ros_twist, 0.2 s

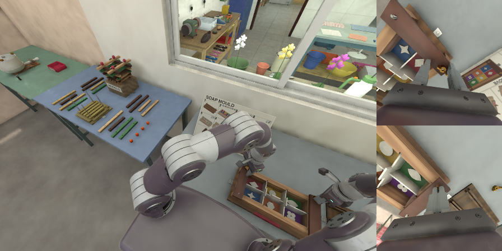R 423 -427 105, 0 0 -100, 85 -53 0, 3. L 410 -98 106, -1 0 -100, 78 63 -1, 44. Base. Camera 8 33 839, 55 30 -78, 47 -88 0

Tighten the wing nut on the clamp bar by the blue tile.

right_twist: {linear: {x: 0.000, y: 0.000, z: 0.000}, angular: {x: 0.00, y: 0.00, z: 0.00}}
right_gripper: {position: 0.000}
left_twist: {linear: {x: 0.041, y: 0.006, z: 0.000}, angular: {x: 0.02, y: 0.00, z: 0.45}}
left_gripper: {position: 0.044}
cmd_vel: {linear: {x: 0.000, y: 0.000}, angular: {z: 0.00}}
